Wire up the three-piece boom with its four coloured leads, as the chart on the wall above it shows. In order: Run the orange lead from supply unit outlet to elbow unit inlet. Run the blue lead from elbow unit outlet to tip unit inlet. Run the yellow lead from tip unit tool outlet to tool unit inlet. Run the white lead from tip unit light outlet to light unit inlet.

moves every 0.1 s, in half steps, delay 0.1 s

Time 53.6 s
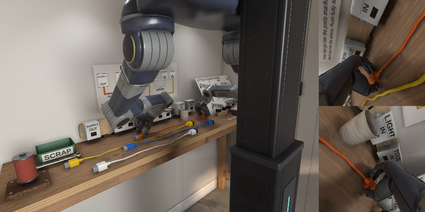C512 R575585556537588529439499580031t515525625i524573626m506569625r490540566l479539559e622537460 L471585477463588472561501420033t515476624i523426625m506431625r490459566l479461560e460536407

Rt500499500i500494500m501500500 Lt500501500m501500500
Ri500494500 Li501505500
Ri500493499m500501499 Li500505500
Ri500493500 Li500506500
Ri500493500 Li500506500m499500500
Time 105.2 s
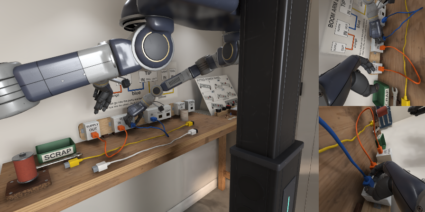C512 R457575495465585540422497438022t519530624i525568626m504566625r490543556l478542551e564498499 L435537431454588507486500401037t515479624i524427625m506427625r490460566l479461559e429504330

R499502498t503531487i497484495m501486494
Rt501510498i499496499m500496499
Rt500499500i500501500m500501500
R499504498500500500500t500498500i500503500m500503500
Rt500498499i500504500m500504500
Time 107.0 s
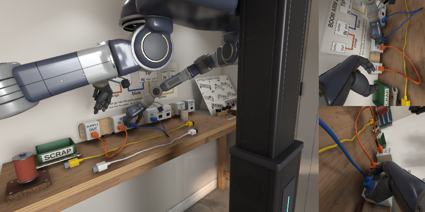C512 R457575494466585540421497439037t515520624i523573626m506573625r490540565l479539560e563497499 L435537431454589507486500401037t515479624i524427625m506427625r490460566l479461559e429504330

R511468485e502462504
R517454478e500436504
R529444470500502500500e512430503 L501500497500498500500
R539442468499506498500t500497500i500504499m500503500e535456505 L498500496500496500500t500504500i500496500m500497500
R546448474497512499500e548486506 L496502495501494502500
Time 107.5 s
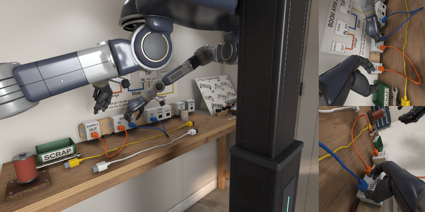C512 R461565490466585541421497439037t515520624i523573626m506573625r490540566l479539560e564483500 L435537431454589506486500401037t515479624i524427625m506427625r490460566l479461559e429504330

R550460485497518499500m500503500 L493502494501490502500t500503500i500497500
R555476503497526499500i500501500 L490504491500486500500
R556488515498532501500 L485508489500484500500
R556490520500536500500 L482510488500484500500
R557492522499536498500 L481510486500482500500
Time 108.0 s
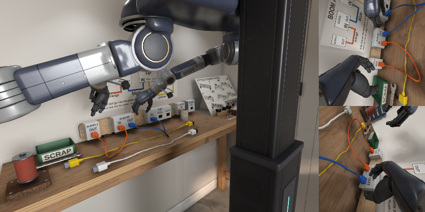C512 R475556489475586545410496456044t515518624i523577625m506576625r490540566l479539560e581488501 L432539429453588502497501400044t515482624i524424625m506424625r490460566l479461559e430506329

R559492523499536498500 L481508486500482500500
R559494523500536500500 L481508486498482501500
R559494523498536501500 L483508485500482500500
R558494523497536499500e531512491 L483508485500482500500e502502499
R558494523499536498500e527506491 L481508486500482500500
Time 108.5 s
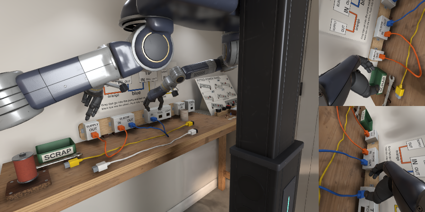C512 R493554496493587550400496494044t515518624i523576625m506576625r490540566l479539560e597498498 L426542425454589493516500401044t515483624i524424625m506424625r490460566l479461559e431508328

R559494523499536498500e528508490 L479510487499482503500
R559494523499536498500e527506491 L481510486499482503500
R558494523499536498500 L482508488500484500500
R558494523499536498500 L481508486500482500500
R558494523497536499500 L481510486500482500500
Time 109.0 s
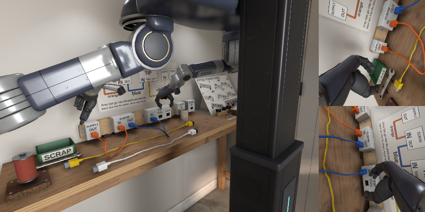C512 R508552502510587548403497525044t515518624i523576625m506576625r490540566l479539560e603499496 L420544422455588486531500405044t515483624i524424625m506424625r490460566l479461559e431510329

R558494523497536499500 L481508486500482500500
R558494525499536498500e518498492 L481508486500482500500
R558494525499536498500e517496493 L481508486500482500500
R559494523499536498500e518500492 L481510486500482500500
R558494523499534498500e518502490 L481510486501484502500
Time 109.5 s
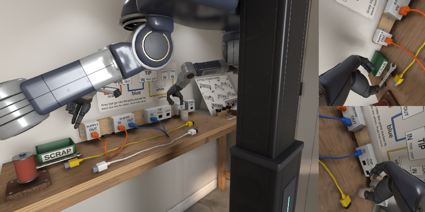C512 R527551510527588539420499560044t515518624i523576625m506576625r490540566l479539560e611501492 L414547417460589477549500413044t515483624i524424625m506424625r490460566l479461559e432513330

R553500523497532499500e518502490 L482514488500484500500
R547514519497528499500 L485526489500486500500
R537532515499522498500 L490540491500490500500
R521552509500514500500 L493556494500494500500
R512566503500506500500 L498568496e514524498
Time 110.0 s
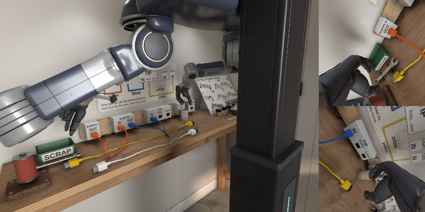C512 R539554515537588529437500578044t515518624i523576625m506576625r490540566l479539560e615503489 L410554415463589473559500419044t515483624i524424625m506424625r490460566l479461559e434516330

R506566500 L501568497e514522498
R502558499 L502558499501500502500e515522500
R501542497 L502542499
R501526497 L502526499
R501512497 L501512497
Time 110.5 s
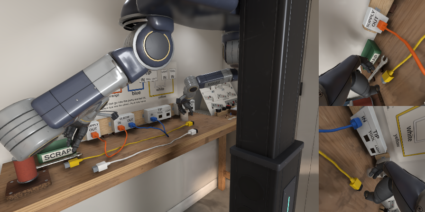C512 R540570515537588528439500579044t515518624i523576625m506576625r490540566l479539560e615511487 L409571415463588472560500420044t515483624i524424625m506424625r490460566l479461559e438522329

hold
hold
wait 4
R502500499 L499498498
hold
R502500499500502500500
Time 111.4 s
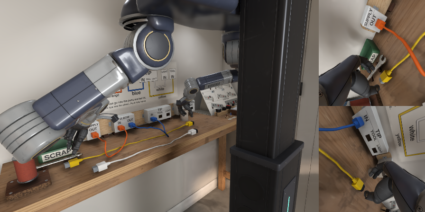C512 R540572515537588528439500579044t515518624i523576625m506576625r490540566l479539560e615511487 L409572414463588472560500420044t515483624i524424625m506424625r490460566l479461559e438523329

hold
R501502497 L502502499
R502512499 L504512498
R504524500e497506499 L506524500500498500500
R504536500e497510499 L504534500
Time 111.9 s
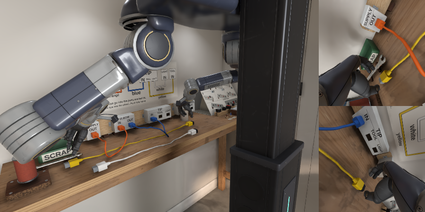C512 R540573516538588528440500580044t515518624i523576625m506576625r490540566l479539560e615512486 L409573414463588472560500420044t515483624i524424625m506424625r490460566l479461559e439524329

R504540500e496516495 L504538500
R504538498e495516493 L504538498
R502534499e496516495 L502532499
R501526497e495512498 L502526499500500500500
R501516497t500505500i500496500m500495500 L502516499t500494500i500505500m500504500
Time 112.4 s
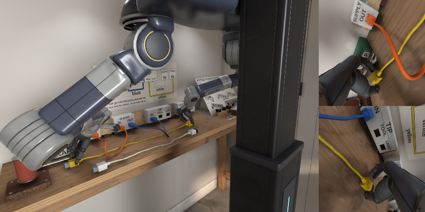C512 R541584516538588528440500580044t515518624i523576625m506576625r490540566l479539560e614517485 L410584415463588472561500421044t515483624i524424625m506424625r490460566l479461559e441528330

L499508503
R501504497t500505500i500496500m500495500 L497504503t500494500m500504500
R502504499500500500500t500505500i501496500m500495500 L499502503t500495500i500504500m500504500
Rt500504500i501496500m500495500 L500502500t500496500i500504500m500504500
R503502497t500504500i501496500m500495500 Lt500496500i500504500m500504500
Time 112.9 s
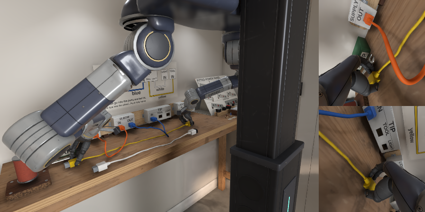C512 R541585516537588529440499580032t515524624i523573625m506570625r490540566l479539560e613517485 L409585416463588472561501421031t515475625i523429625m506429625r490460566l479461559e441529331

Rt500504500i500496500m500495500 Lt500496500i501504500m500504500
Rt500499500i500495500m500500499 Lt500501500i501504500m500499500
Lt500501500i501505500m500499500
R505500496i500495500 L502500495i500505500
R508486492i500494500 L508486492i500506500
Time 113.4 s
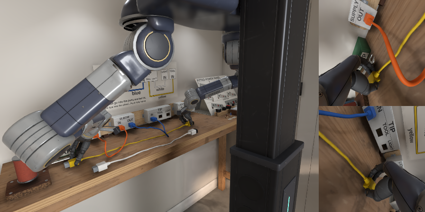C512 R541585516537588529440499580030t515524625i523570626m506568625r490540566l479539560e614517485 L409585416462588472561501421029t515475625i524431626m506430625r490460566l479461559e441529331

R512466486i501495500m500501501 L514470487t500494499i500502499m500502500
R519448477499500498500i500494500 L523450477497500499500t501487497i499503499m500504499r500500498l500500498
R528440464497500497500t500506499i500498499m500499500 L532440467497500497500m500504499r500500497l501500497e494472476
R533440456497500497500t501513497i499496498m500495498r500501498l500500498 L537440458497500497500t501491498i499505499e499470472
R536444452496500495500t501520495i499493497m500492497r500500497l501500497 L538444456494500496500t501491498i499507498m500504499r500500497l501499497e502472473
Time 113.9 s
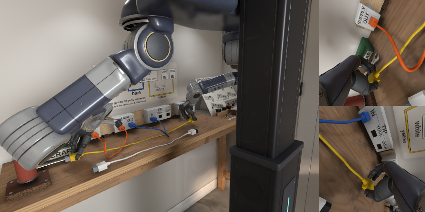C512 R545575511538588527440501580029t515523625i524565626m506569626r490540566l479539560e618513484 L414576411464588471561499420026t515472624i524432626m506431625r490460564l479461558e441525327

R538446451493500494500i499490497 L539446453491500495500t500489497i499508498m500505498r500500497e502474475
R537448454493500494500t501515496i498488497r500500497l501501497 L539448453491500495500t500487497i499509498m500506498l500500498e501474478
R537448454490500491500r500500497 L540448455488498492500t500485496r500500497l500500498
R535450455484500487500l500500498e512466502 L539450458485498489500t501484495i499510497m499507498l500500498
R528460464484502487500t502515496r500500497l500500498 L529460466485500489500i499509497r500499497l500499498
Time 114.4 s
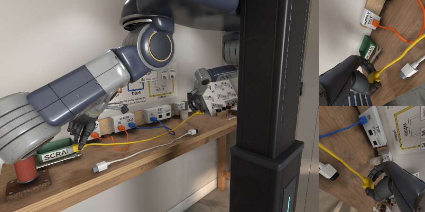C512 R555560497542588522439509579024t515527624i524567626m506566624r490540562l479540556e626505481 L425561399468588464561490421025t515472624i524433626m507432625r491460560l479460554e441518319

R518474475487502490500 L520472476487500490500l500499498
R507486486r500501497l500501498 L510486487
L505496496t501489498i499506499m500504499r499499499l500499499
Lr499499499l500499499
R502500499r500501498l500501498
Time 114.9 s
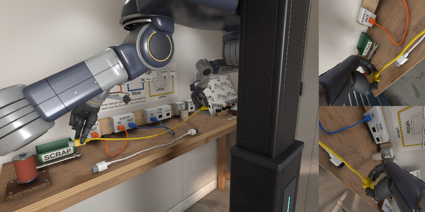C512 R559554491549586514441520578024t515527624i524567626m506566624r490541558l479540553e626501482 L430554393474586457560479422026t515473624i524432625m506432625r490459557l478459551e439515320

Lt501489497i499507498r500499499
hold
Rr499501499
hold
R502500499
